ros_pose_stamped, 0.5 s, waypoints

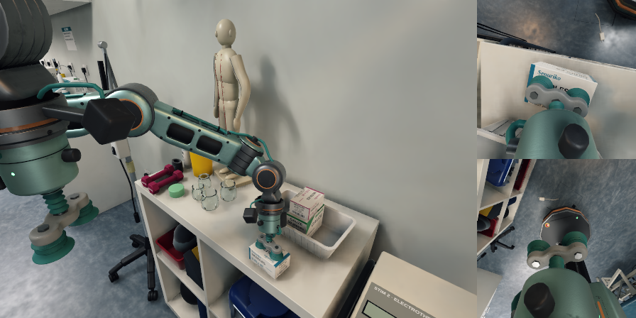R 458 -19 1099, 0 0 -100, 0 -100 0, 40. L 703 201 806, -3 -34 -94, -64 73 -25, 0. Camera 628 -211 1271, 2 89 -45, 100 -3 -3
right_pose: {position: {x: 0.4576, y: -0.0186, z: 1.0995}, orientation: {x: -1.000, y: 0.000, z: 0.000, w: 0.000}}
right_gripper: {position: 0.0400}
left_pose: {position: {x: 0.7032, y: 0.2010, z: 0.8063}, orientation: {x: 0.332, y: -0.927, z: 0.159, w: 0.072}}
left_gripper: {position: 0.0000}

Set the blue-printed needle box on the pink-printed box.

right_pose: {position: {x: 0.4582, y: -0.0182, z: 1.0995}, orientation: {x: -1.000, y: 0.000, z: 0.000, w: 0.000}}
left_pose: {position: {x: 0.7036, y: 0.2010, z: 0.8757}, orientation: {x: 0.409, y: -0.893, z: 0.177, w: 0.062}}
